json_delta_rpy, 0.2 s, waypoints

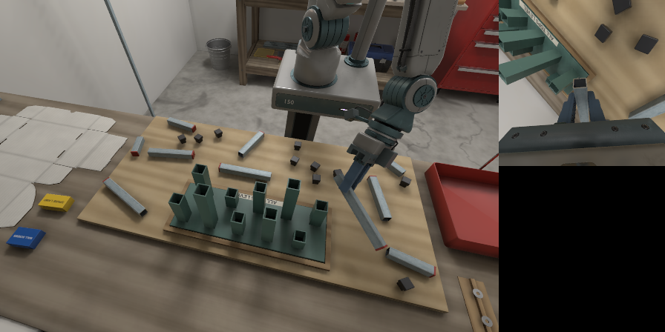R 523 113 109, 52 -27 -81, -57 60 -57, 20. Base. Camera 873 -30 559, -61 -16 -77, -24 97 -1

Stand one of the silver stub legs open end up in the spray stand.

{"arm": {"position": {"x": 18.6, "y": -13.4, "z": 29.0}, "rotation": {"roll": -14.2, "pitch": 1.7, "yaw": 14.4}, "grip": 0.00}}
